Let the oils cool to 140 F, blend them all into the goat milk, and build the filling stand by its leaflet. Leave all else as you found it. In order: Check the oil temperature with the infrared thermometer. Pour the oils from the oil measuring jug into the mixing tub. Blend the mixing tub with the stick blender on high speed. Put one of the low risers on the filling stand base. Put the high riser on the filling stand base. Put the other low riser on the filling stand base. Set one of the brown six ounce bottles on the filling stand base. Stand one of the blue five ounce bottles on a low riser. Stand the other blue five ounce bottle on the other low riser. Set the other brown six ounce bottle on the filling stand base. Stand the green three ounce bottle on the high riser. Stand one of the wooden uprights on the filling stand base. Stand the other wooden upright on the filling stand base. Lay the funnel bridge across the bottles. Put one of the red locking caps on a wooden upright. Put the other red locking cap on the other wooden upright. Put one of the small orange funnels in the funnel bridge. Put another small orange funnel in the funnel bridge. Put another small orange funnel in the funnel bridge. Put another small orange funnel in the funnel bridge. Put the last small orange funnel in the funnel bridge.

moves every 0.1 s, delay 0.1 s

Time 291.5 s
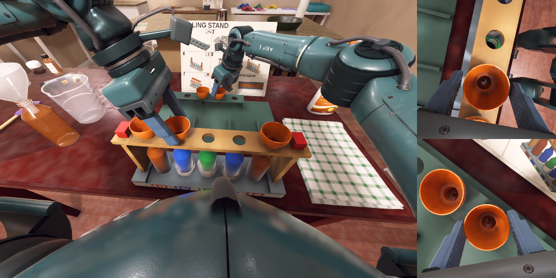C549 R511581387476594524571500571055e564527310 L486552301534594497492500400063e393514295 E505550

R501489500 L500489500
R501479499 L499484503
R502472496500499500500 L498481508500499500500e501491497
R504469488500497500500 L496484518500498500500
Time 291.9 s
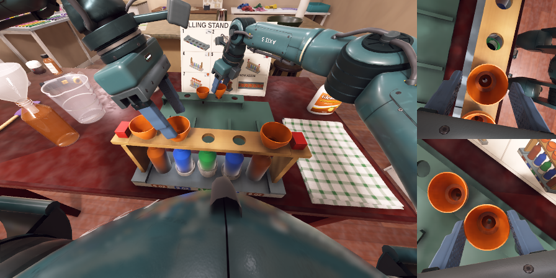C549 R511575387476594524570500571055e565524310 L486547302534594497492500400063e394513294 E505550

R508469479500495500500 L495491528500497500500
R512472467500493500500e538475487 L494503540500495500500
R514477457500490500500e545476482 L493513547500494500500
R514480449500488500500 L494519551501494500500
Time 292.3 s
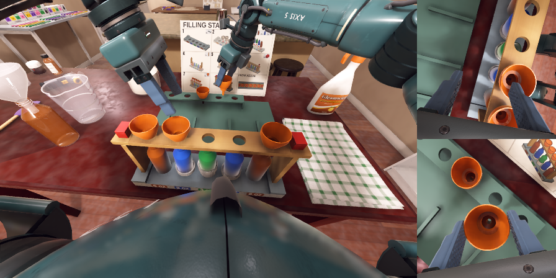C549 R516562376474594523564500577055e575515306 L483545316534594499498499400063e395513295 E505550

R513482445499488500500 L497521553501494500500
R511482443499487500500 L500522553501494500500
R509482443500487500500 L503523552501494500500
R506482443500487500500 L506522551501494500500e521506517
